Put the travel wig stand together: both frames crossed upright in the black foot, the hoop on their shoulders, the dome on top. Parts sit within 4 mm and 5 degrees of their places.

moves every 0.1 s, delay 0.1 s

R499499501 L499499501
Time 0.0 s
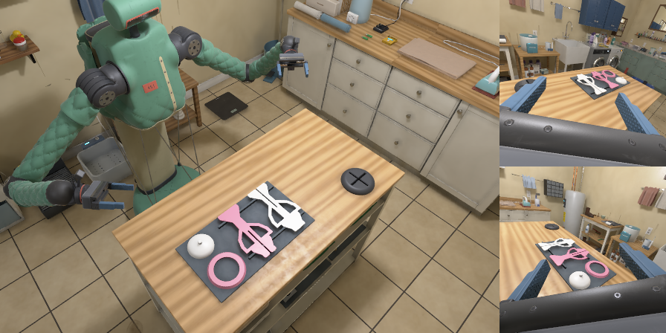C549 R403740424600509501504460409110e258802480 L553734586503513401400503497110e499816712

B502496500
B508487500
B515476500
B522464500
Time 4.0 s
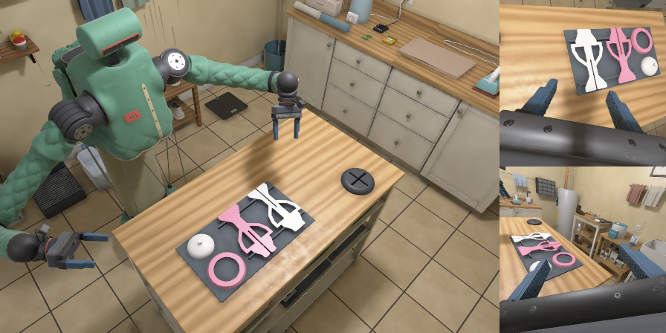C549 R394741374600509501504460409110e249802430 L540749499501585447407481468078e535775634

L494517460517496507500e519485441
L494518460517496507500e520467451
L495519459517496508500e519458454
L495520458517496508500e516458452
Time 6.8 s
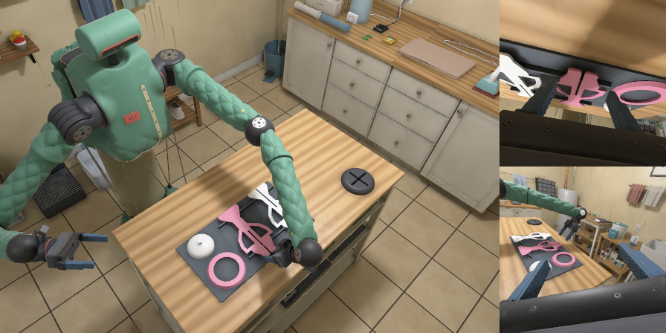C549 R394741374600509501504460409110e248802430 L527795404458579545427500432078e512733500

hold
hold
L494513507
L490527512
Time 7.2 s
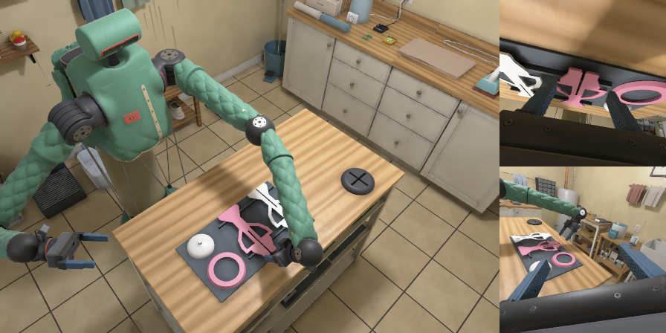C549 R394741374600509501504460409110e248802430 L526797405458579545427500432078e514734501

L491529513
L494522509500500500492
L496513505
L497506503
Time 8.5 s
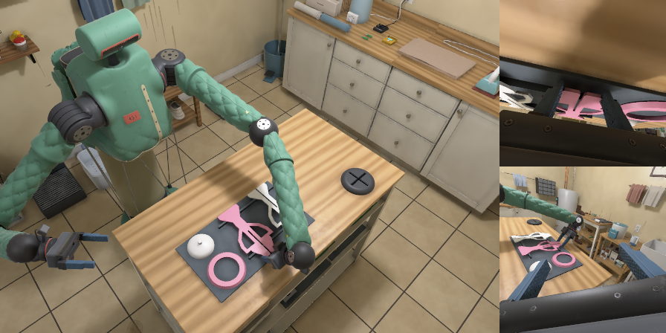C549 R394741374600509501504460409110e248802430 L523808408458579545427500432059e517739505

L519461509496500496500
L531462513493500494500
L539464517491500492500e515474519
L542466518490500491500e515474523
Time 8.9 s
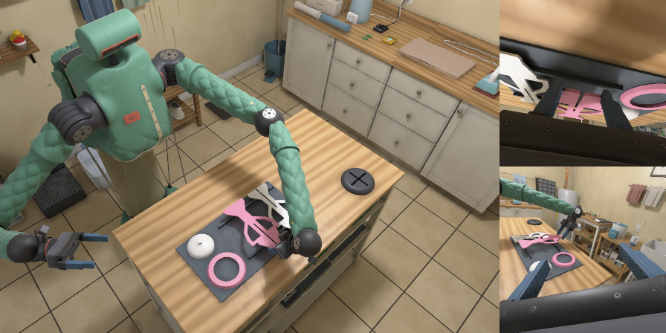C549 R394741374600509501504460409110e248802430 L531795411463584540427500432059e523730512

L542467520490500491500e515475526
L541468521490500491500e515480528
L540468522490500490500e514481531
L540468525490500490500e514482532
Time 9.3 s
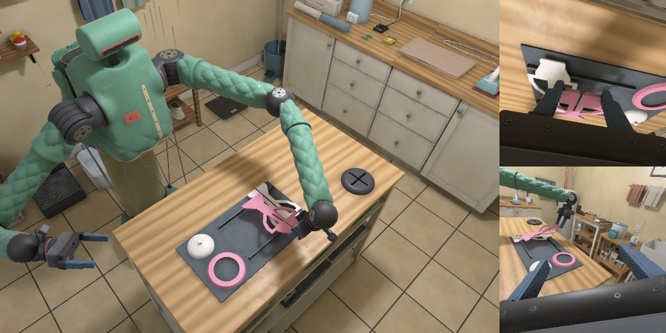C549 R394740374600509501504460409110e248802431 L551780419477594525426500432059e535715531

L538469526490500491500e512483534
L538467527489500490500e512482536
L537469529489500490500
L537469530489500490500
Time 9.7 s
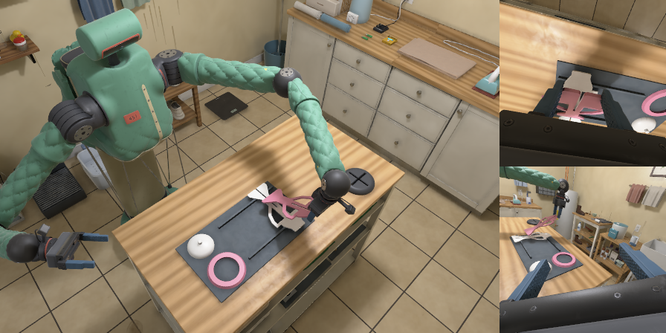C549 R394741374600509501504460409110e248802430 L566769428490599511426500432059e540708546

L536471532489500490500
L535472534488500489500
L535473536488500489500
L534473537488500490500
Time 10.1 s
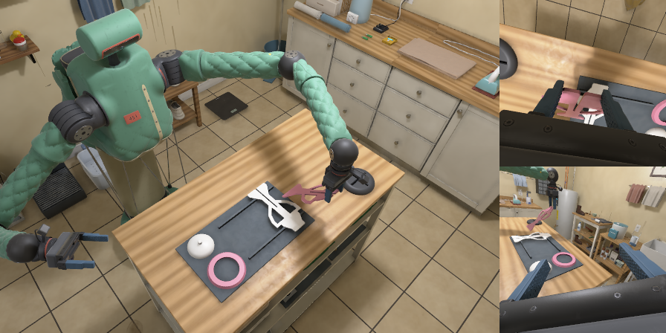C549 R394741374600509501504460409110e249802430 L581757440506600494426500433059e546703567

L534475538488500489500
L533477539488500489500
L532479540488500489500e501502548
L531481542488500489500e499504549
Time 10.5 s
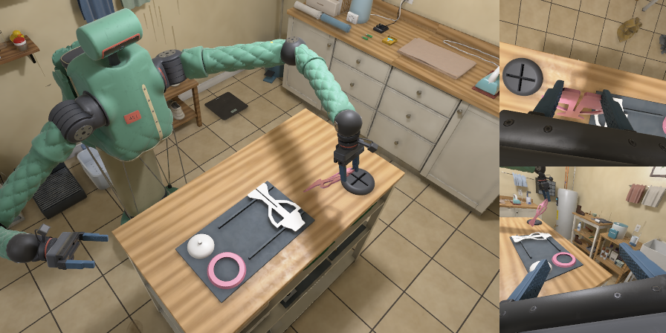C549 R394741374600509501504460409110e249802430 L596747456521595476426500433059e548702591

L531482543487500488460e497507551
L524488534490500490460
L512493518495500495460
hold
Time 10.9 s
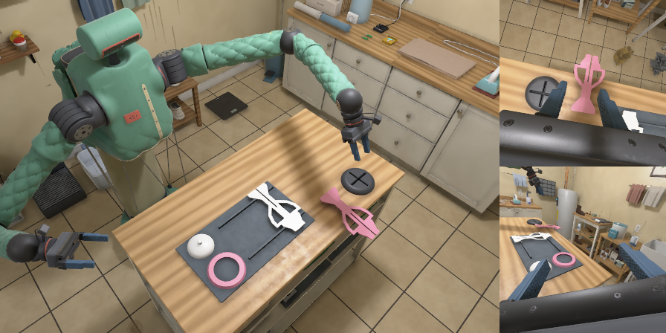C549 R394740374600509501504460409110e248802431 L609740472536584460426500433039e547704614

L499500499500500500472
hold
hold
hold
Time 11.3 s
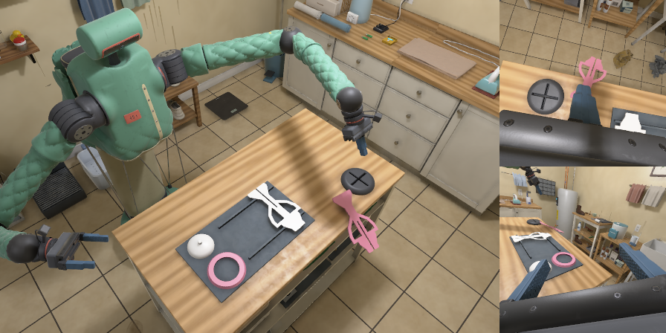C549 R394741374600509501504460409110e249802430 L610740472536584460426500433000e547704614

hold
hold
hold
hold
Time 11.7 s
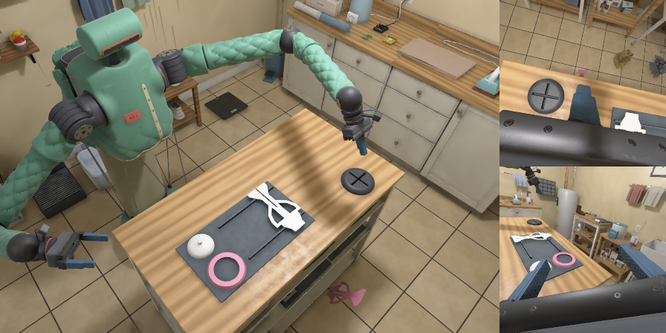C549 R394740374600509501504460409110e249802431 L609740473536584460426500433000e547704614

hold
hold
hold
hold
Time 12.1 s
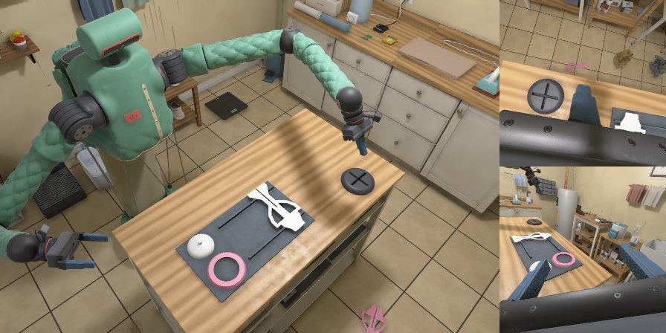C549 R394741374600509501504460409110e249802431 L609740472536584460426500433000e547704614

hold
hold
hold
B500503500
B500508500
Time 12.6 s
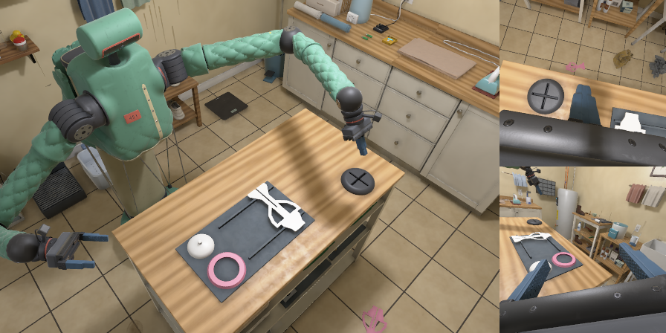C549 R394741374600509501504460409110e249802431 L609740472536584460426500433000e547704614

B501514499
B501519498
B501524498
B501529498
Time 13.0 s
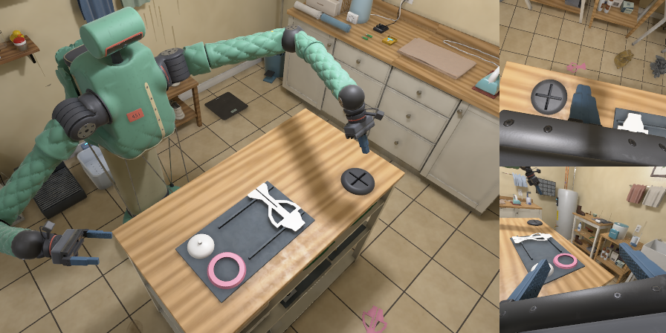C549 R397741378600509501504460409110e252802434 L613740475536584460426500433000e551704617

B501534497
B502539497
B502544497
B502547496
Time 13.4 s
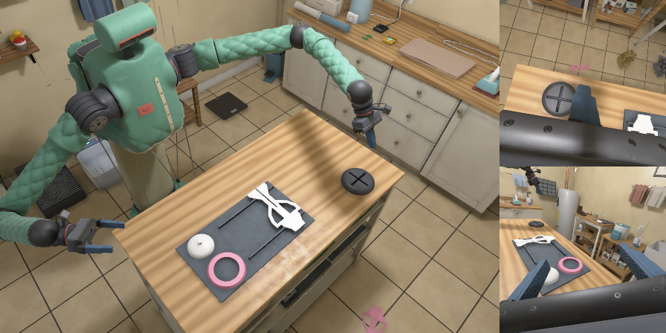C549 R407741389600509500503460408110e264802449 L623740485536584459425500434000e565704629

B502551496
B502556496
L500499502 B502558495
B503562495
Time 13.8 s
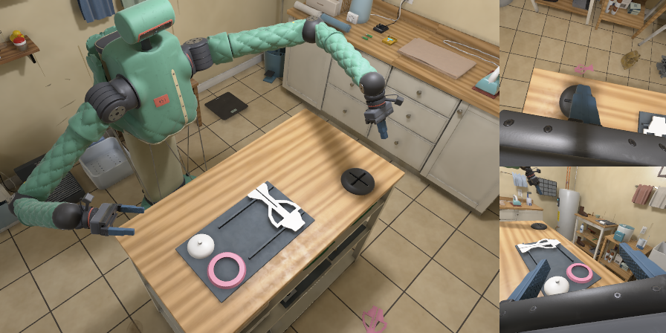C549 R420741404600509499502460408110e278802467 L638740498535584459424500435000e581704643

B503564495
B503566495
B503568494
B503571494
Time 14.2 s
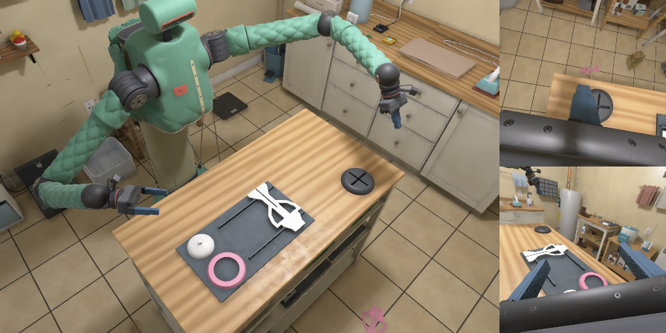C549 R435740421600509497501460408110e291802482 L653740511535584458423500436000e596704655

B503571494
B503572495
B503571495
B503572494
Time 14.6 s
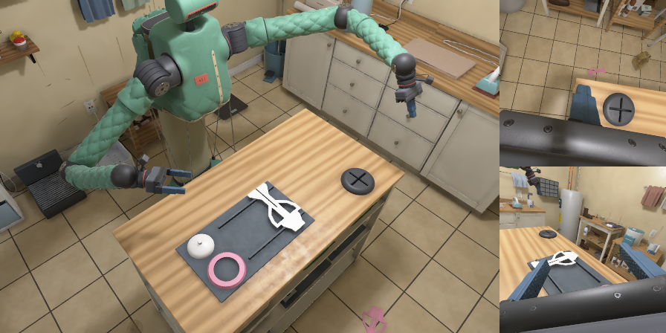C549 R456740444600509495499460408110e316802511 L676740530534584458422500437000e625704677

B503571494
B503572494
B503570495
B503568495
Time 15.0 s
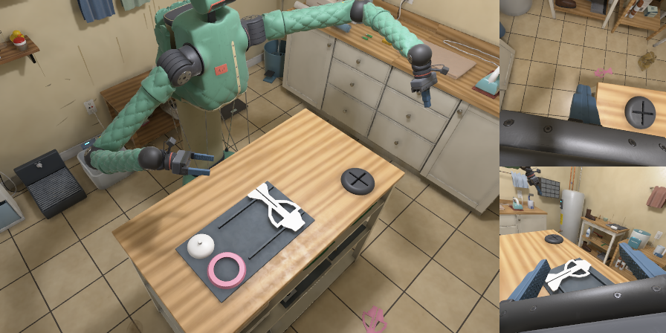C549 R472741461599509494498460408110e331802528 L694740544533584457421500438000e642704690

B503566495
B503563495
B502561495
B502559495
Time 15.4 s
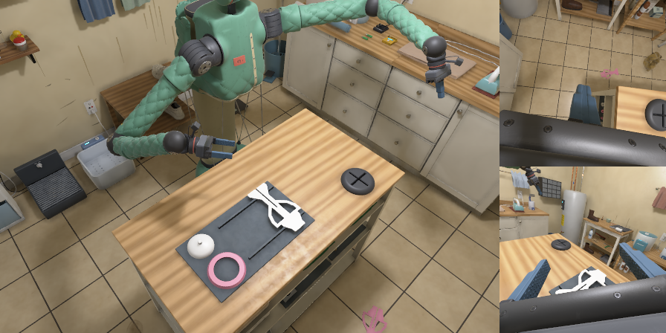C549 R491740480599509492496460409110e350802549 L714740559533584457420500440000e663704705

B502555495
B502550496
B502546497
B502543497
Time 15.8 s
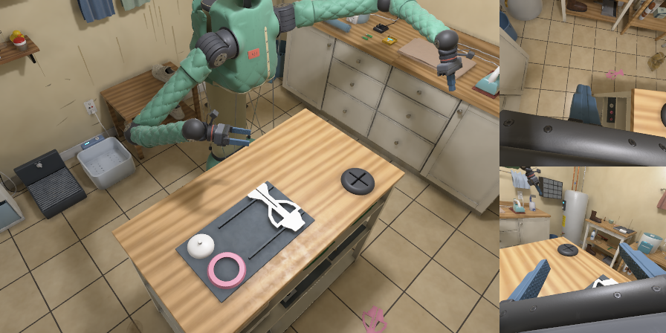C549 R506740495599509491495460409110e366802566 L730740572532584456420500441000e681704718

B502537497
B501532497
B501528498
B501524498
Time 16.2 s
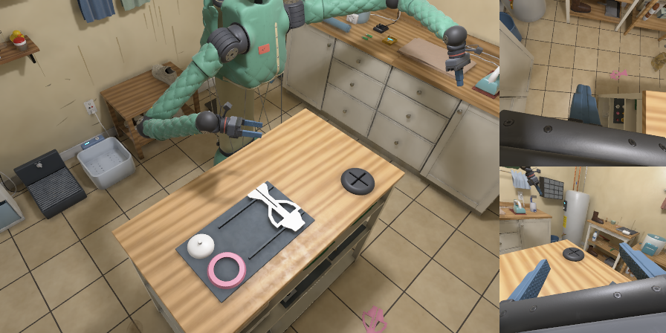C549 R517740506599509490494460409110e377802578 L741740580532584456419500441000e694704727

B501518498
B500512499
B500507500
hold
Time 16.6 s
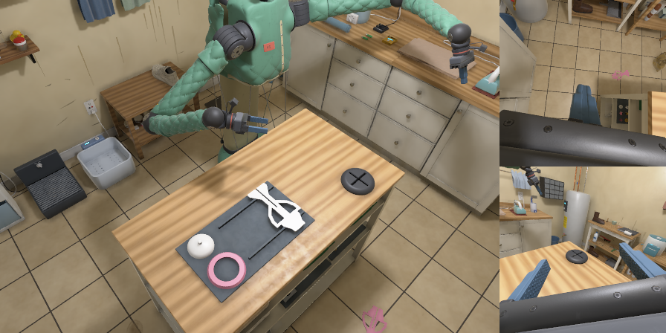C549 R522740511599509490494460409110e384802584 L747740585531584456419500442000e701704732

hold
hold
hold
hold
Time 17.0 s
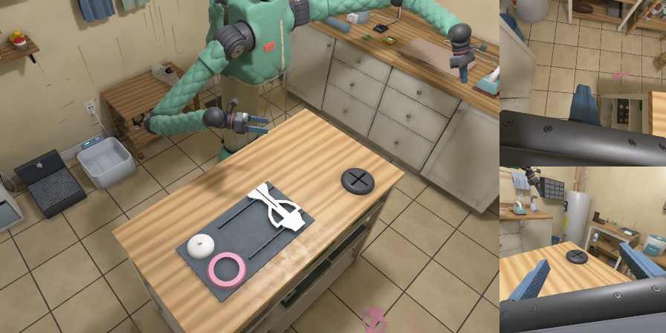C549 R522741511599509490494460409110e384802584 L747740584532584456419500442000e701704732

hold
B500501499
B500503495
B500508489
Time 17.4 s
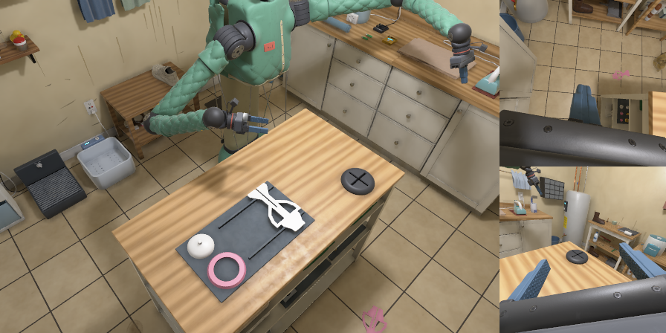C549 R522741511599509489494460409110e384802584 L747740584532584456419500442000e701704732

B500513482
B500518475
B500522468
B501527461
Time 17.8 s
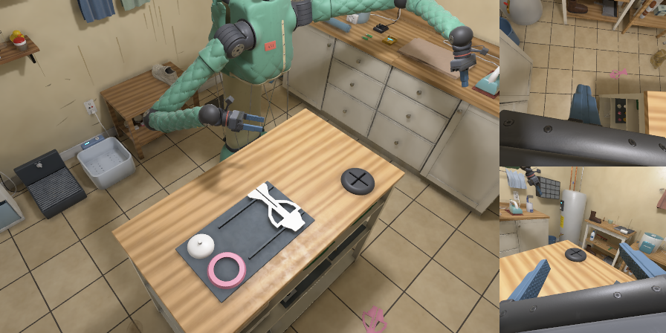C549 R516741514598509485489460409110e382802594 L744740576529584454416500446000e706704726

B501531456
B501535450
B502540444
B502544437
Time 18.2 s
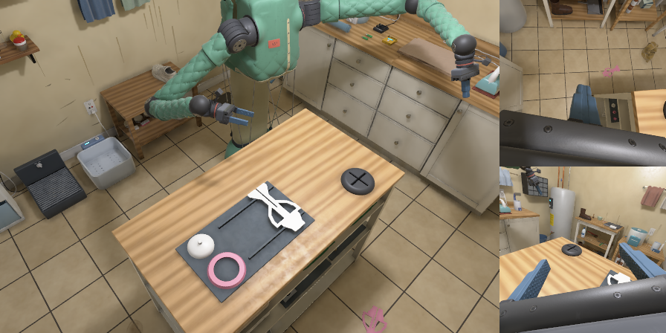C549 R500741524595509470476460412110e379802627 L735740552522584451409500459000e721704703

B502547433
B502549431
B503552425
B503554422
